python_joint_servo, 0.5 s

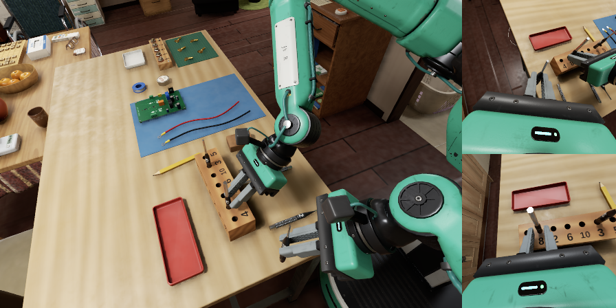R joints -57 141 41 124 41 -50 103, 613 -193 91, 70 7 -71, 10 -100 -1, 21. L joints 111 22 -108 120 -125 61 -94, 563 -37 160, 63 -31 -71, -45 -89 0, 11. Torso joints 579. Camera 670 88 583, -14 -63 -77, -95 31 -8
right.servo_j([-0.996, 2.463, 0.721, 2.166, 0.721, -0.871, 1.796])
right.gripper.move(0.021)
left.servo_j([1.938, 0.385, -1.887, 2.094, -2.185, 1.064, -1.640])
left.gripper.move(0.011)
torso.move(0.579)

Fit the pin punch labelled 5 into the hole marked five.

right.servo_j([-0.872, 2.331, 0.658, 2.291, 0.744, -0.879, 1.729])
left.gripper.move(0.000)
